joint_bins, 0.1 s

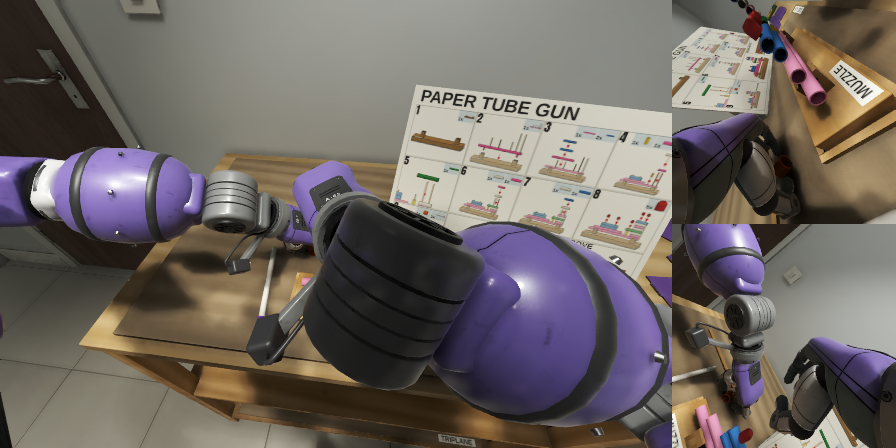R joints 94 3 -72 132 16 -99 42, 385 157 183, 48 10 -87, 53 76 38, 10, tips 18 29 107, 18 65 108, 6 43 74, -10 40 66. L joints 90 79 -83 129 47 -39 2, 451 236 9, 31 20 -93, -55 83 0, 20, tips 17 -22 106, 17 -72 108, 6 -44 74, -10 -40 66. Torso joints 374. Base. Head 28 46. Camera 174 38 434, 61 33 -72, 47 -88 0

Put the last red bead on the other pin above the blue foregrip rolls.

120 131 130 129 124 134 135 27 128 128 128 128 128 128 128 128 128 128 128 128 128 128 128 128 128 128 128 54 128 128 128 128 128 128 128 128 128 128 128 128 128 128 128 128 128 128
